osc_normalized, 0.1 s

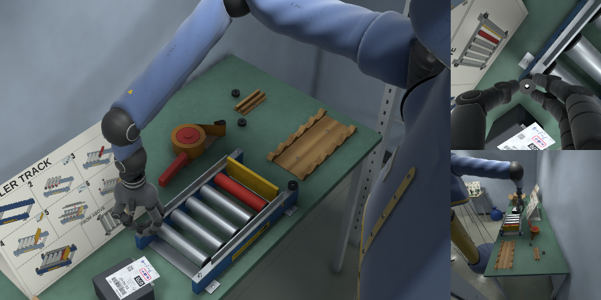R 720 -197 93, 0 -1 -100, -100 -9 0, 18, tips 0 -22 176, 15 20 178, -15 19 178. Base. Camera 296 779 1460, 14 -68 -72, -98 -20 1

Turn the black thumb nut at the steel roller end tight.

[0.001, -0.005, -0.001, 0.004, -0.004, -0.301, 0.96, 0.000, 0.000, 0.000, 0.000, 0.000, 0.000, 0.000, 0.000, 0.000, 0.000, 0.000, 0.000]
